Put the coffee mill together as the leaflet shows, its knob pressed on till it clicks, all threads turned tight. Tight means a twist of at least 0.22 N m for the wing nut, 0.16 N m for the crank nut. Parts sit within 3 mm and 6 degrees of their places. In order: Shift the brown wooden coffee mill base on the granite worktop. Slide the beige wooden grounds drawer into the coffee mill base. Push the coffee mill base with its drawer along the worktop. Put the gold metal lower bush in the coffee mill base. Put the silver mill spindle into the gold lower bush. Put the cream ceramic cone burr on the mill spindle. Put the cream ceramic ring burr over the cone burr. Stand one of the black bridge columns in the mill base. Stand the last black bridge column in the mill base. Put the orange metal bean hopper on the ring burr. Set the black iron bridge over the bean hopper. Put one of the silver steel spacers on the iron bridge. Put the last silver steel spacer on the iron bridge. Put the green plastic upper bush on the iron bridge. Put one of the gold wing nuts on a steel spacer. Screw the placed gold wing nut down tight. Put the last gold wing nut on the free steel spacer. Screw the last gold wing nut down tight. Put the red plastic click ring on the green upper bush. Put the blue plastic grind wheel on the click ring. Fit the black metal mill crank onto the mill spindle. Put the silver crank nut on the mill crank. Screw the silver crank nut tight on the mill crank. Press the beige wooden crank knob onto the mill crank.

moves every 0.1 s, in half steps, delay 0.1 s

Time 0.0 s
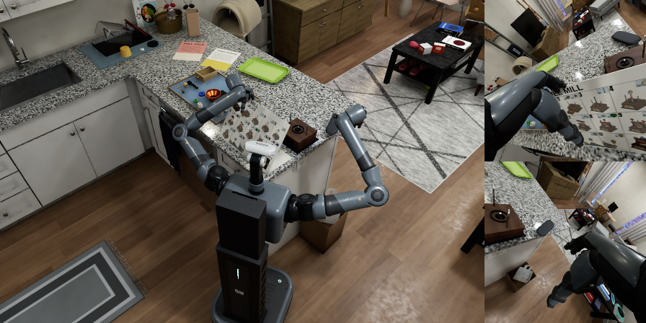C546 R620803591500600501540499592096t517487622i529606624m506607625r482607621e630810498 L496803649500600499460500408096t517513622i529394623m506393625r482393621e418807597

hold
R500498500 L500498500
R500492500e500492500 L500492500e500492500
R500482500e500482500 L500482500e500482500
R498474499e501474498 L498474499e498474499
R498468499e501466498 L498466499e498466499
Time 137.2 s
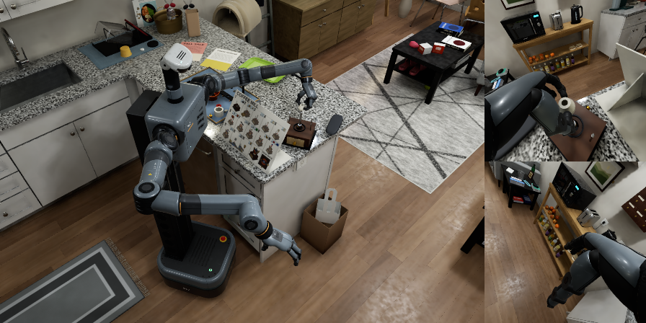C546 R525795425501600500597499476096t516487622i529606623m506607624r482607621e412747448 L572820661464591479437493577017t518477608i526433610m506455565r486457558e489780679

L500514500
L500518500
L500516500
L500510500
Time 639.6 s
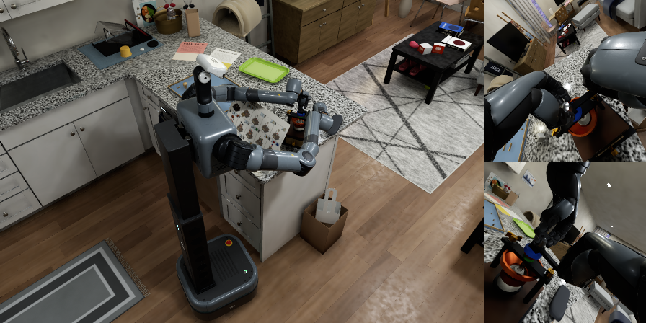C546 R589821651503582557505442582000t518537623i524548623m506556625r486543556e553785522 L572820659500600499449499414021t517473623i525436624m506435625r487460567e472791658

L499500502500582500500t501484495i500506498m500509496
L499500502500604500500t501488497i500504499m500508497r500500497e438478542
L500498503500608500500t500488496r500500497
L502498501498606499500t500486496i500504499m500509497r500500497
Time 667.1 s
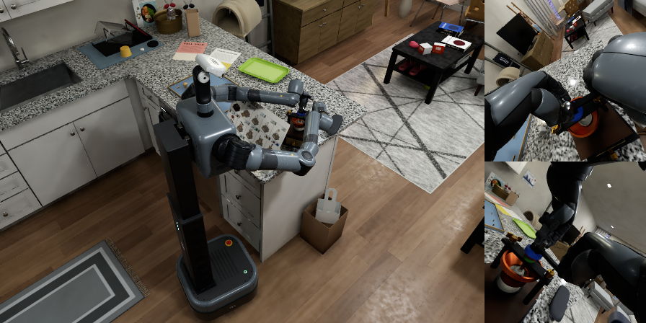C546 R589821651504582557504442582000t517537623i524549623m506557625r486543556e553784522 L572821661500600499458499409019t517472624i525436625m506436625r487460566e474790657

Lt503473490i499510496m500513494r500500497
L502500501500502500500t502477492i499508497m500512495
L502500501500532500500t503475491i499510497m500514494r500500497
L502500501500576500500t503473489i499511496m500515493r500500497
L502500501498600499500t503471489i499512496m500516493r500500497e432482546
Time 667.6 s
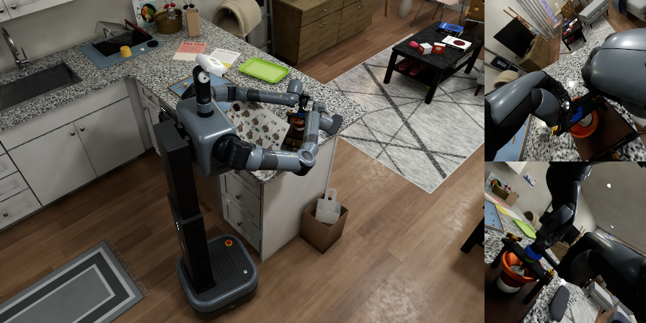C546 R589821651504582557504442582000t517537623i524549623m506557625r486543556e553784523 L572821661499600500449500414015t517469623i525437624m506436625r487460563e472790659

L503500503498606499500r500500497
L504498501498576499500t502472489
L506498499498532499500t501472488r500499498
hold
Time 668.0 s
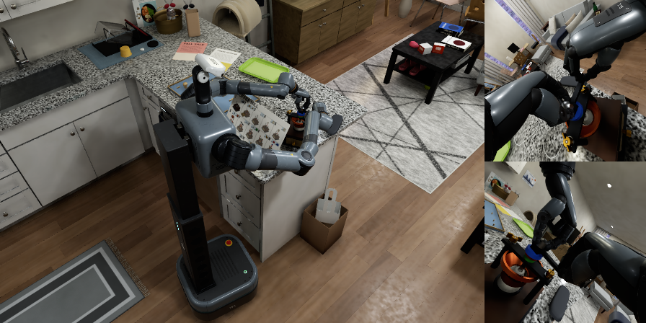C546 R589821651504582557504443582000t517537623i524549623m506557625r486543556e553784522 L571821661500600500406500466014t519468624i525437624m506438625r487460559e460786666

hold
Lt499481493i499508497m500509496
Lt500496499i500502499m500502499
Lt500501500i500499500m500499500
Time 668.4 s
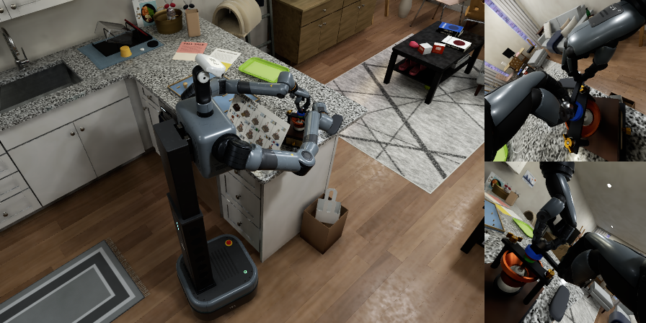C546 R589821651504582557504443582000t517537623i524549623m506557625r486543556e553784522 L571821661500600500405500468015t520469623i525437624m506438625r487459558e460786667

Lt500501500i500498500m500499500
Lt500501500i500498500m500498500
Lt500501500i500497500m500498500
Lt500502499i500497500m500496499
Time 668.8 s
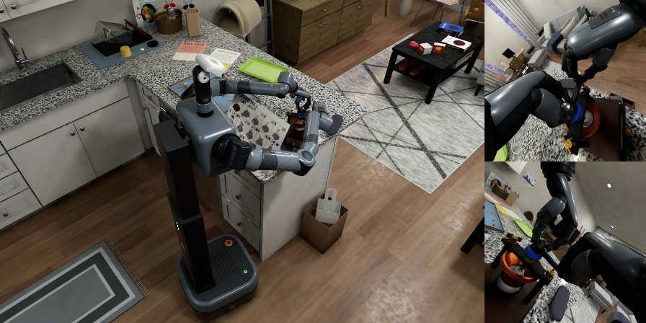C546 R589821651504582557504442582000t517537623i524549623m506557625r486543556e553784522 L572821661500600500405500469020t519472624i525435624m506435625r487459558e460786667

Lt500502499i500499500m500497500
hold
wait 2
Lt499500501i500499501r500501504
Lt498500501r500501506
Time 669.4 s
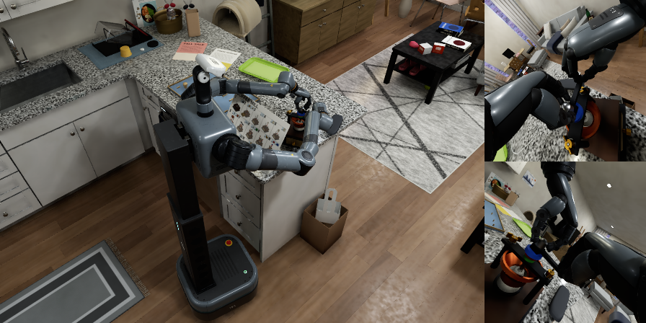C546 R589821651504582557504442582000t517537623i524549623m506557625r486543556e553784522 L572820661500600500405500469025t519474623i525434624m506432625r487459558e460786667

Lt498500500i500499500
Lr500500504
L500502500500490500500r500500503
L500502500500456500500
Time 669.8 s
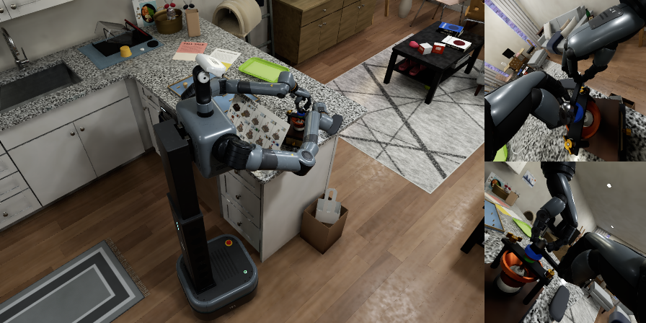C546 R589821651504582557504442582000t517537623i524549623m506557625r486543556e553784522 L572820661500600500405500469025t517474623i525433624m506432625r487460564e460786667

Rt502509497 L501502498499424502500
L504500498500412500500
L504500498502422501500
L503500500502456501500
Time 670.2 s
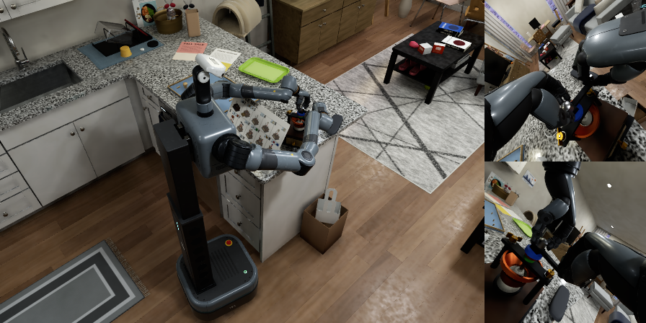C546 R589821651504582557504443582000t517537623i524549623m506557625r486543556e553784522 L572821661500600499430499428026t517474623i525432624m506432625r487460566e467790662

hold
hold
hold
Lt499497500i500503500m500504500
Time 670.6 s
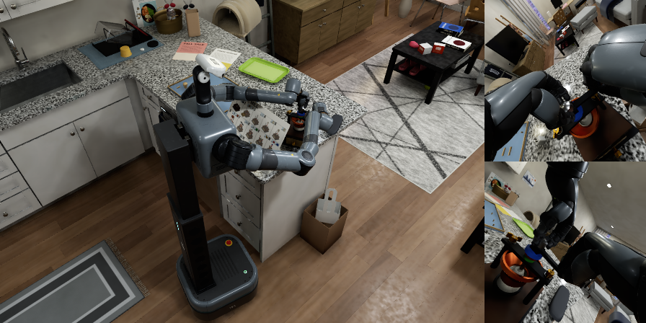C546 R589821651504582557504442582000t517537623i524549623m506557625r486543556e553784522 L572821661500600499445500416026t517474623i525432624m506432625r487460566e471790659

Lt499496500i500504500m500505500
Lt500496500m500506499
Lt500501500i500504500m500506499
Li500504500m500501500
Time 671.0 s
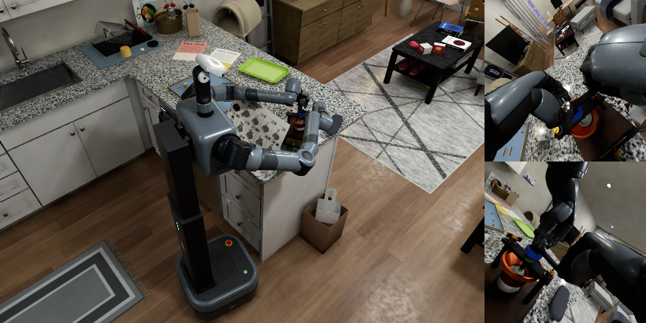C546 R589821651504582557504442582000t517537623i524549623m506557625r486543556e553784522 L572821661500600500445500416020t516472624i525436624m506436625r487460566e471790659

Lt500497500i500500499m500501500
Lt501484496i500504498m500505497r500500499
Lt502477493i499508497m500509496r500500497
L501500498500512500500m500510496e491492511
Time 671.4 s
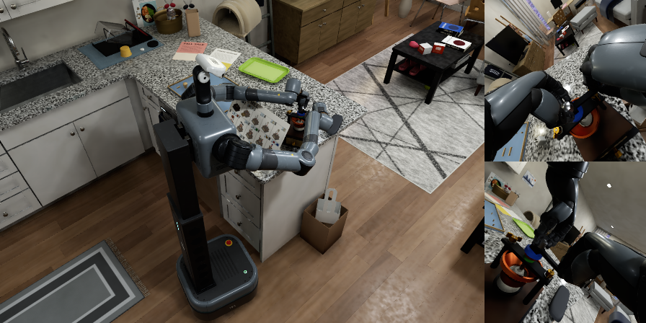C546 R589821651504582557504442582000t517537623i524549623m506557625r486543556e553784522 L572821661500600500445500416018t517472624i525437624m506438625r487460566e471790659

L503500500500554500500i499509498m500510496r500500497
L503500503500592500500r500500497
L503500500498606499500t502479493i499511497m500510496r500500497
L503500500498594499500t500478492i499512496m500510495r500500497
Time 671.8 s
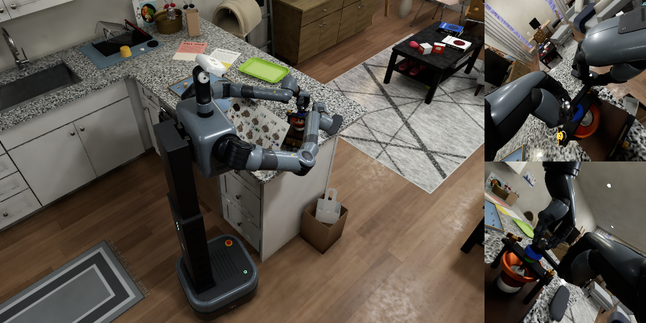C546 R589821651504582557504442582000t517537623i524548623m506557625r486543556e553784522 L571821661499600500418499442015t518469623i525437624m506439624r487460562e464788664

L504498498498554499500t500475490i499514495m500511494r500500497
hold
Lt499474490m500512495r500499498
hold
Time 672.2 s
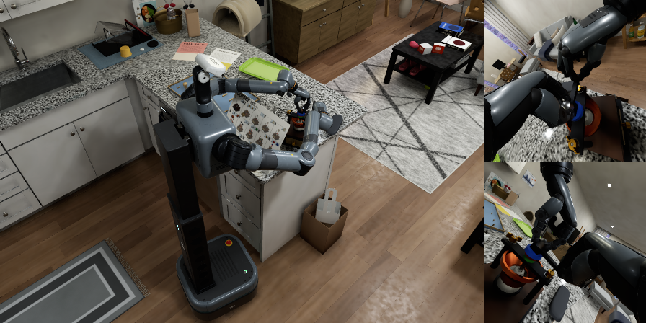C546 R589821651504582557504443582000t517536623i524548623m506557625r486543556e553784522 L571821661500600500402500483014t520469623i525437624m506439624r487460559e459785667

L504498498500500500500t499483494i499509497m500508496
Lt500496499i500502500m500502499r500501501
Lt500501500i500499500m500499500
Lt500501500i500499500m500498500
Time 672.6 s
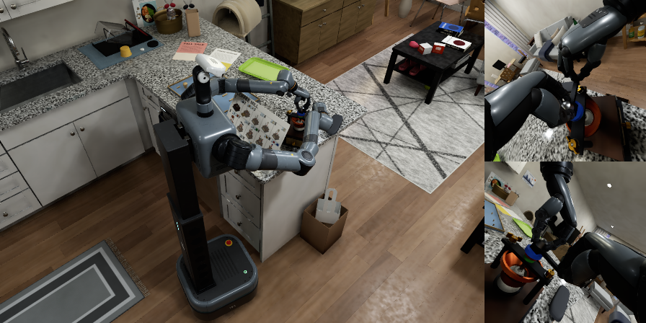C546 R589821651504582557504443582000t517537623i524548623m506557625r486543556e553784522 L571821661500600500402500483016t520470623i525436625m506439624r487460558e459785667

Lt500501500i500498500m500498500
L503500500t500501500i500497500m500498500
Lt500501499m500497499
hold
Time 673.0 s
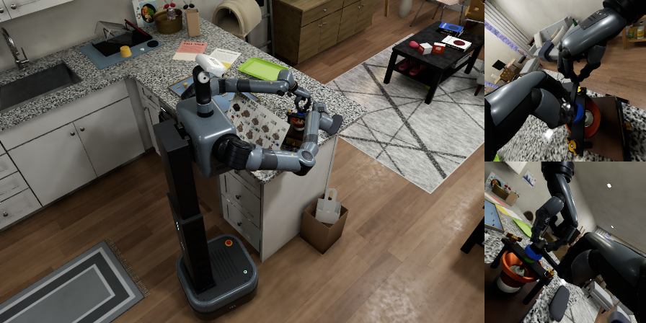C546 R589821651504582557504442582000t517537623i524548623m506557625r486543556e553784522 L572820661500600500402500483022t520473624i525434625m506436624r487460559e459785667

Lm500499500
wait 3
L502502501500464500500
L502502501500428500500e523514485
L503502497500418500500
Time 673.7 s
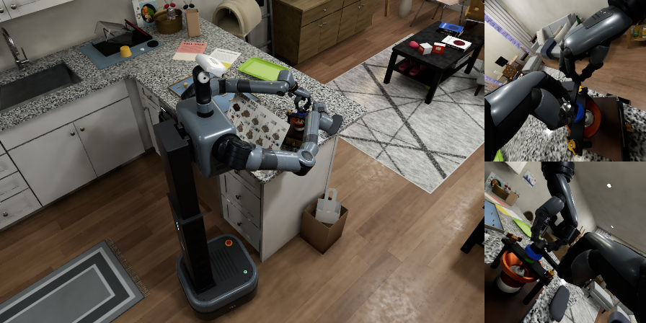C546 R589821651504582557504442582000t517537623i524548623m506557625r486543556e553784522 L572821661500600499404500472023t520474623i525433624m506435624r487460559e460786667

L503500497500416500500
L503502500502416501500t499500501m500498500r500500502
L503500500502422501500t498500501r500500505
L503500500502450501500i500499500m500498500r500500505
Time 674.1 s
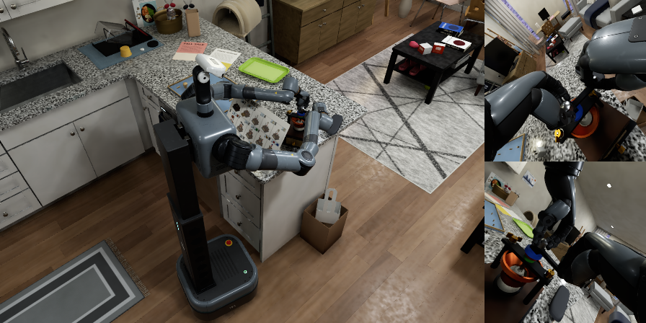C546 R589821651504582557504442582000t517537623i524548623m506557625r486543556e553784522 L572821661500600499439499421024t520474623i525433624m506434624r487460559e469790660

Lt498500500r500500505
Lt499501500
Lr500500502
Lt499497500i500502500m500502500r500500502
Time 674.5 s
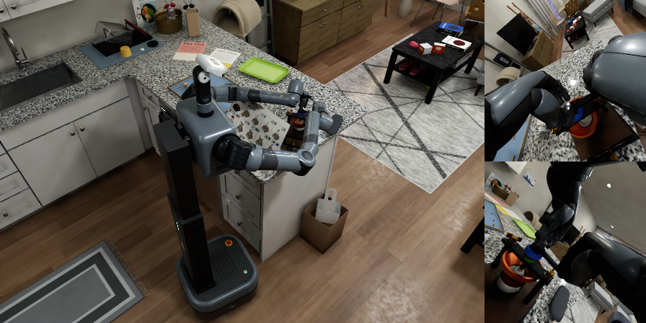C546 R589821651504582557504442582000t517537623i524548623m506557625r486543556e553784522 L572821661500600500458500409025t517474623i525432625m506432624r487460565e474790657

Lt499495500i500504500m500504500
Lt500495500i500504500m500504500
Lt500501500i500505500m500504500
Li500505500m500505500
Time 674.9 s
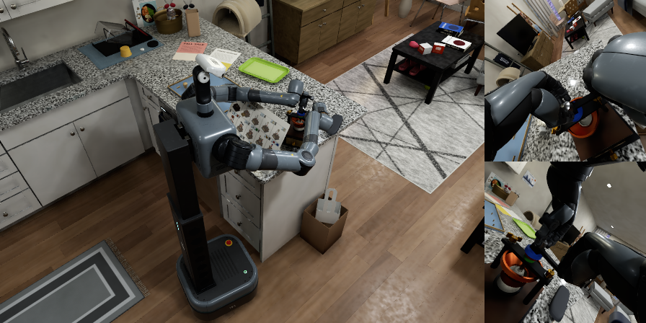C546 R589821651504582557504442582000t517537623i524548623m506557625r486543556e553784522 L572821661500600500458500409020t516472624i525435625m506435624r487460567e474790657

Lt501489497i500504498m500504498r500499499
Lt502477493i499508497m500507496r500500497
Lt503472490i499510496m500508495
L500500500500508500500t503475491m500509496r500500497
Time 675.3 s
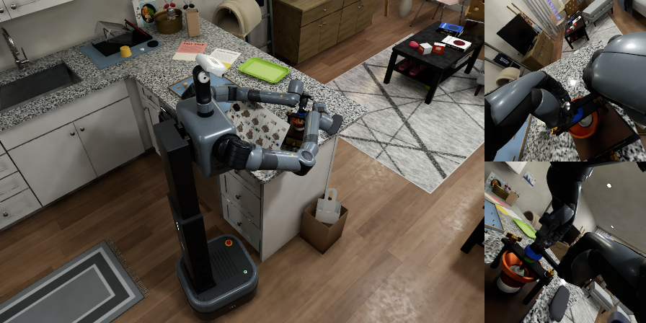C546 R589821651504582557504442582000t517537623i524548623m506557625r486543556e553784522 L572821661500600500458500409016t516470623i525437624m506438624r487460566e474790657

L502500501500546500500t503475491i499511496m500511496r500500497e465490528
L503500503500586500500r500500497
L503500503498604499500t502473490i499513496m500513495r500500497
L504500501498600499500t502473489r500500497
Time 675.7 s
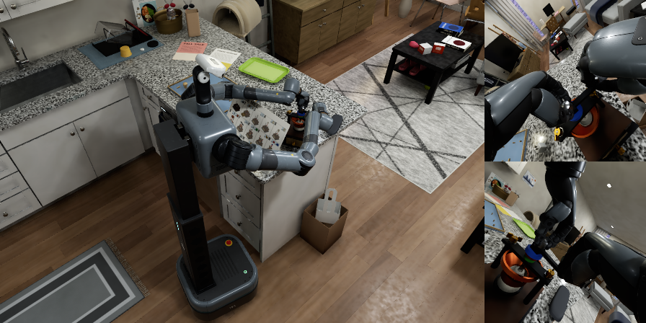C546 R589821651504582557504442582000t518536623i524548623m506557625r486543556e553784522 L572821661499600500430500428015t518469623i525437624m506438624r487460562e467789662

L504498501498562499500t501473489
L506498499498522499500r500499498
hold
L507498498500502500500
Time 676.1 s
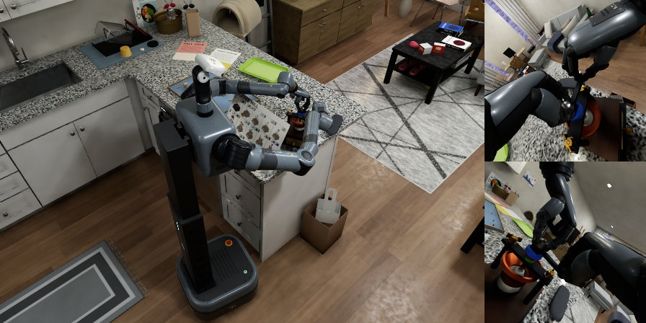C546 R589821651504582557504443582000t517536623i524548623m506557625r486543556e553784522 L571821661500600500405500468014t520468623i525437624m506439624r487460559e460786666

Rt500510497 Lt497473489i499514495m500511495r500499498
Lt498480492i499511496m500508496r500499499
Lt499493498i500504499m500503499
Lt500501500i500499500m500499500r500501501
Lt500501500i500498500m500498500
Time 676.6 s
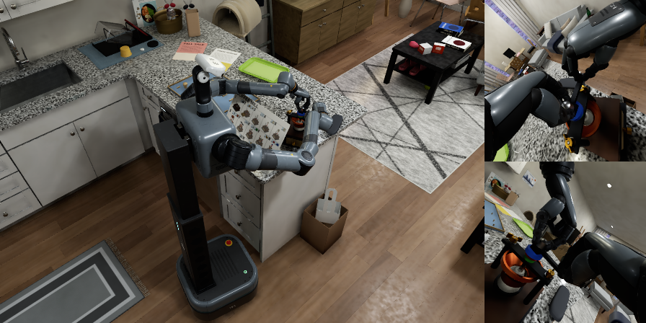C546 R589821651504582557504443582000t517537623i524548623m506557625r486543556e553784522 L571821661500600500405500468015t520469623i525437624m506439624r487458557e460786666

Lt500501500i500498500m500497500
L503500500i500497500m500498500
Lt500501499i500497500m500497500
hold
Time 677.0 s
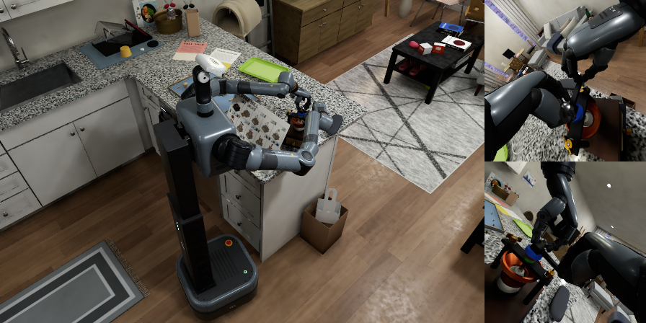C546 R589821651504582557504442582000t517537623i524548623m506557625r486543556e553784522 L572821661500600500405500469022t520473624i525433624m506435624r487459558e460786666

Lt500501499
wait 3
L502502501499462502500
L502502501499424502500e534512481
L503502497500412500500t500499501
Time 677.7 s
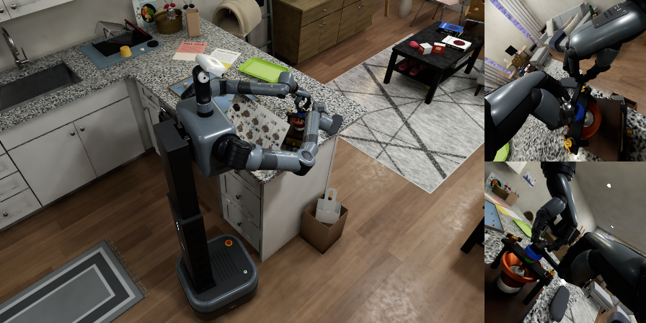C546 R589821651504582557504442582000t517537623i524548623m506557625r486543556e553784522 L572821661500600499409499458025t520474623i525432624m506434624r487459558e461787666

L503500497502418501500t499500501m500499500r500500504
L503500497502448501500t498500500r500501506
Lt497501500m500499500r500501506
Lr500500505
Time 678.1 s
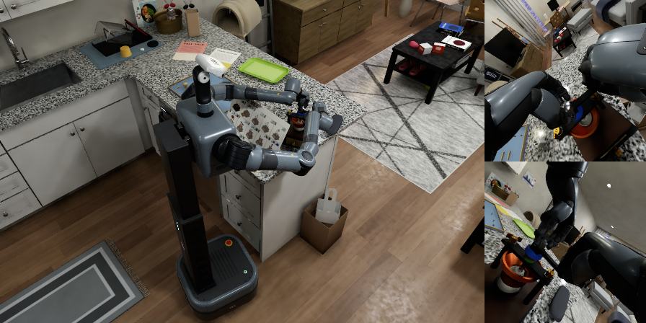C546 R589821651504582558504442582000t517537623i524548623m506557625r486543556e553784523 L572821661500600499444499417025t519474623i525432624m506433624r487460561e471789660

L502502501500500500500
Lt499498500i500502500m500502500
Lt499496500i500504500m500504500r500500501
hold
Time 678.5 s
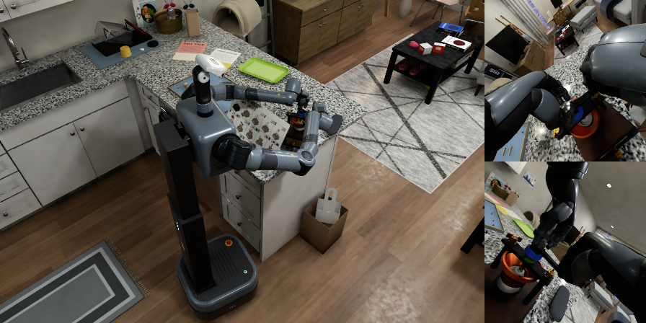C546 R589821651504582557504442582000t517537623i524548623m506557625r486543556e553784522 L572821661500600499446499416025t517474623i525433624m506433624r487460566e471789659

Lt500499500i500504500m500504500
Lt500502500i500504500m500504500
Lt501500500i500500501m500499500
Lt501488497i500504498m500503498r500500499
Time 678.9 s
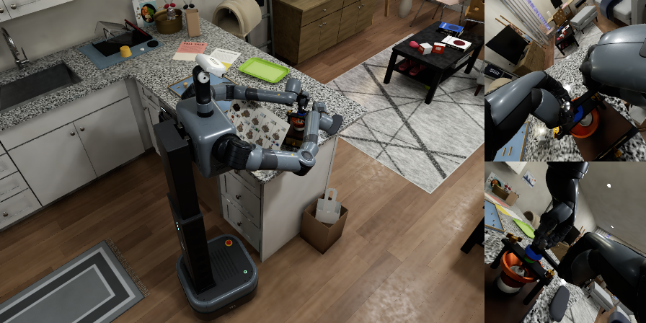C546 R589821651504582557504442582000t517537623i524548623m506557625r486543556e553784522 L572821661500600499445499416020t517473624i525437625m506437625r487460567e471789659

Lt502476493i499509497m500508496r500500497
L500500500500508500500t503471489i499514494m500513494
L502500501500546500500m500513494r500500497
L503500503500586500500i499515495m500514494r500500497
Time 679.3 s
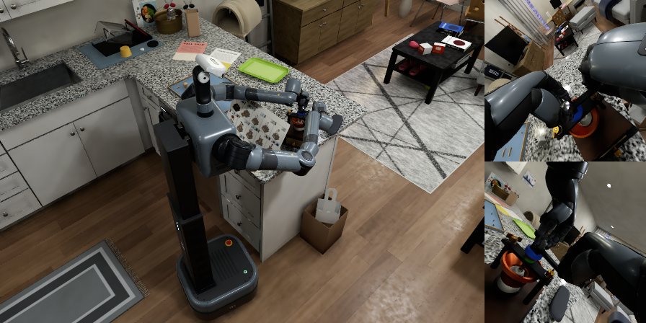C546 R589821651504582558504442582000t517537623i524548623m506557625r486543556e553784522 L572821660500600499443499418015t517469623i525437624m506437624r487460564e470790660

L502500501500604500500t501474490r500500497e445472540
L504498501498600499500t499474490r500500497
L506498499498562499500t498475490r500500497
hold
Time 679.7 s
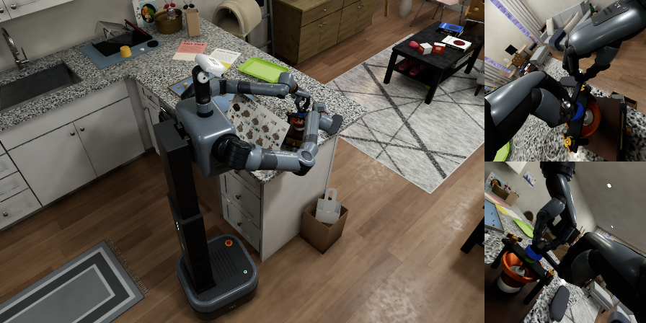C546 R589821651504582557505443582000t517537623i524548623m506557625r486543556e553784522 L571821661499600500404499473014t521468623i525437624m506439623r487460561e460785667

L505498497498506499500t496474490i499516494m500510495r500499498
hold
hold
Lt497481493i499512496m500507497r500499499
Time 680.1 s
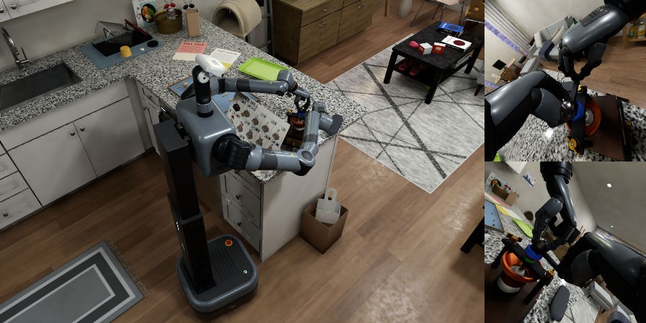C546 R589821651504582557505443582000t517537623i524548623m506557625r486543556e553784522 L571821661500600500402500482014t521469623i525437624m506440623r487459558e459784668

Lt499493498i500504499m500503499r500500499
Lt500501500i500499500m500499500r500501501
Lt500501500i500499500m500498500r500501501
Lt500501500i500498500m500497500
Lt500501500i500497500m500498500
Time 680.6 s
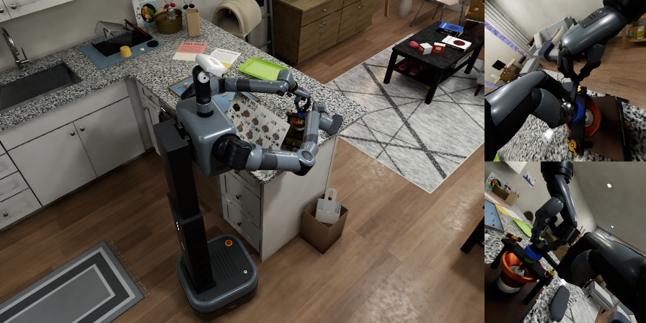C546 R589821651504582557504443582000t517537623i524548623m506557625r486543556e553784522 L572821661500600500401500483019t521472624i525436625m506438624r487459558e459784668

Lt500501500i500497500m500497500
Lt500501499
hold
hold
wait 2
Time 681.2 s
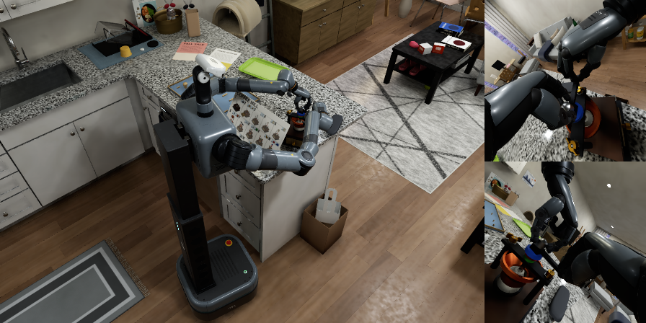C546 R589821651504582557504442582000t517537623i524548623m506557625r486543556e553784522 L572821661500600499401500483024t521474623i525433625m506435624r487459558e459784668

L500502500500464500500
L500502500500428500500
L504502498502416501500m500499500r500500501
L504500498502416501500t498500501m500498500r500500504
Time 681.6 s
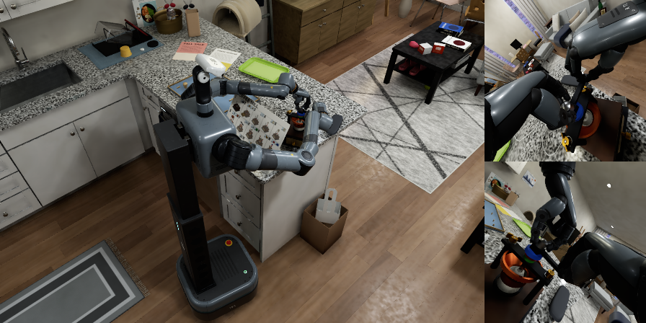C546 R589821651504582557504442582000t517537623i524548623m506557625r486543556e553784522 L571821661500600499413500451024t521474623i525433625m506435624r487459558e461786666

L503500497500416500500t497500501r500501506
L501500498500420500500t497500501m500498501r500501506e557506464
L503502500502452501500t498500500r500500504
L503502500502484501500
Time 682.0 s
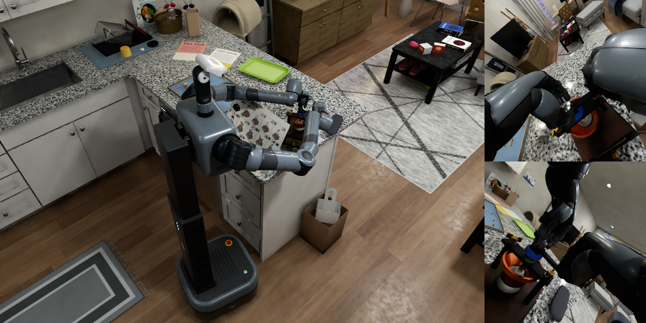C546 R589821651504582557504442582000t517537623i524548623m506557625r486543556e553784522 L572821661501600499455499411025t518474624i525433625m506432624r487460565e472790659

Lt499500500r500500501
Lr500500501
Lt499498500i500503500m500503500
L503500500t500495500i500505500m500505500
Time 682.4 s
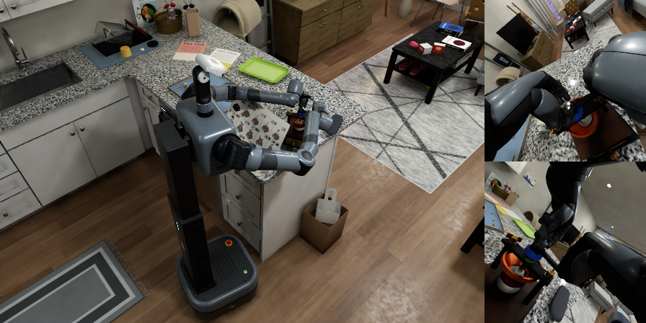C546 R589821651504582557504442582000t517537623i524548623m506557625r486543556e553784522 L572821661500600499458500409025t517474624i525433625m506432625r487460566e474790658

Lt500495500m500506500
Lt500498500i500505500m500506500
Lt500495499i500503500m500503499
Lt502484495i499507497m500507496r500500498
Lt503473490i499512495m500511494r500500497
